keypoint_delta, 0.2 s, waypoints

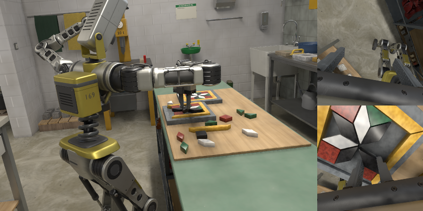R 102 433 1303, -1 100 0, 76 1 -65, 30. L -399 189 1569, 0 100 0, 77 0 -64, 110. Base. Camera 1368, -2 31 95, 100 8 0

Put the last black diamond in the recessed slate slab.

R500506500507500494493500506 B500500500
